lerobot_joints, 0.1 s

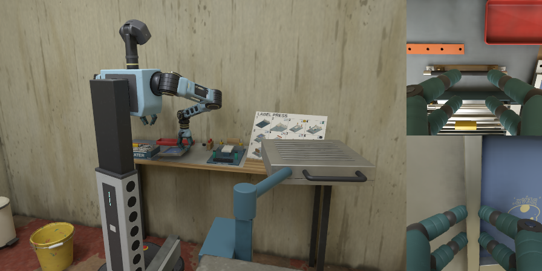R joints 70 24 -106 98 -112 69 151, 389 -50 899, 0 0 -100, -34 94 0, 8, tips 19 -13 128, 19 11 129, -19 11 131, -19 -14 130. L joints 89 71 -104 120 -98 77 -20, 399 280 1030, 0 0 -100, 34 -94 0, 29, tips 19 22 131, 19 -23 131, -19 -23 131, -19 22 131. Torso joints 844. Base. Camera -952 -1179 1426, 78 57 -25, 59 -81 -2
{"right_j1.pos": 70.5, "right_j2.pos": 24.1, "right_j3.pos": -106.5, "right_j4.pos": 97.7, "right_j5.pos": -112.4, "right_j6.pos": 69.3, "right_j7.pos": 150.8, "right_grip.pos": 8, "right_thumb_x.pos": 19.1, "right_thumb_y.pos": -13.5, "right_thumb_z.pos": 128.3, "right_index_x.pos": 18.6, "right_index_y.pos": 11.1, "right_index_z.pos": 129.0, "right_middle_x.pos": -18.6, "right_middle_y.pos": 10.7, "right_middle_z.pos": 130.6, "right_ring_x.pos": -18.6, "right_ring_y.pos": -13.9, "right_ring_z.pos": 129.7, "left_j1.pos": 88.6, "left_j2.pos": 71.4, "left_j3.pos": -103.7, "left_j4.pos": 120.4, "left_j5.pos": -98.4, "left_j6.pos": 77.1, "left_j7.pos": -20.1, "left_grip.pos": 26, "left_thumb_x.pos": 18.6, "left_thumb_y.pos": 22.4, "left_thumb_z.pos": 130.9, "left_index_x.pos": 18.6, "left_index_y.pos": -22.6, "left_index_z.pos": 131.1, "left_middle_x.pos": -18.6, "left_middle_y.pos": -22.5, "left_middle_z.pos": 131.0, "left_ring_x.pos": -18.6, "left_ring_y.pos": 21.9, "left_ring_z.pos": 130.9, "t1.pos": 844.2, "forward.pos": 0.0, "left.pos": 0.0, "turn_left.pos": 0.0}

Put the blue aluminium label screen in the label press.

{"right_j1.pos": 72.3, "right_j2.pos": 25.6, "right_j3.pos": -105.2, "right_j4.pos": 100.5, "right_j5.pos": -110.9, "right_j6.pos": 71.0, "right_j7.pos": 150.8, "right_grip.pos": 0, "right_thumb_x.pos": 18.8, "right_thumb_y.pos": 20.1, "right_thumb_z.pos": 104.8, "right_index_x.pos": 18.6, "right_index_y.pos": -33.8, "right_index_z.pos": 84.0, "right_middle_x.pos": -18.6, "right_middle_y.pos": -37.2, "right_middle_z.pos": 78.6, "right_ring_x.pos": -18.6, "right_ring_y.pos": 33.8, "right_ring_z.pos": 83.0, "left_j1.pos": 88.6, "left_j2.pos": 71.5, "left_j3.pos": -103.7, "left_j4.pos": 120.5, "left_j5.pos": -98.4, "left_j6.pos": 77.1, "left_j7.pos": -20.0, "left_grip.pos": 26, "left_thumb_x.pos": 18.6, "left_thumb_y.pos": 22.3, "left_thumb_z.pos": 130.9, "left_index_x.pos": 18.6, "left_index_y.pos": -23.1, "left_index_z.pos": 131.0, "left_middle_x.pos": -18.6, "left_middle_y.pos": -21.8, "left_middle_z.pos": 131.1, "left_ring_x.pos": -18.6, "left_ring_y.pos": 21.8, "left_ring_z.pos": 130.9, "t1.pos": 844.4, "forward.pos": 0.0, "left.pos": 0.0, "turn_left.pos": 0.0}
